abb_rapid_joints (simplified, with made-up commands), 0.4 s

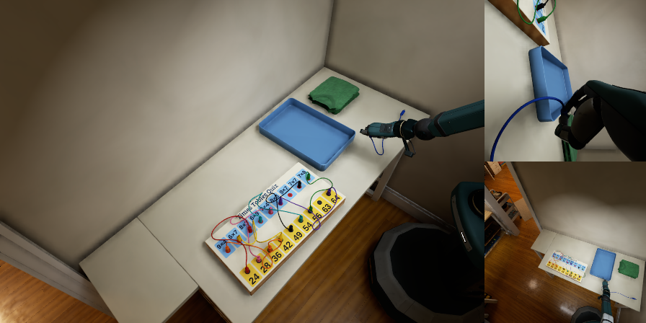R joints 36 2 140 -19 -38, 435 -284 111, 11 -54 -83, 98 -10 20, 2, tips 17 35 106, 18 58 108, 6 45 63. Torso joints 486. Base. Camera 760 633 1098, 14 -59 -79, -99 -13 -8
MoveAbsJ [36.0,1.8,140.3,-18.8,-38.0], v10, fine, tool0;
g_MoveTo 2.0;
Set_thumb [17.3,34.6,106.5];
Set_index [18.3,57.9,107.9];
Set_middle [6.3,45.1,62.8];
Set_torso [485.8];
Set_base [0.0,0.0,0.0];

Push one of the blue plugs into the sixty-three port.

MoveAbsJ [26.4,1.4,136.5,-13.9,-16.1], v300, fine, tool0;
g_MoveTo 0.0;
Set_thumb [19.3,52.6,95.4];
Set_index [21.7,42.4,97.9];
Set_middle [6.3,44.4,62.5];
Set_base [-0.1,0.0,0.0];
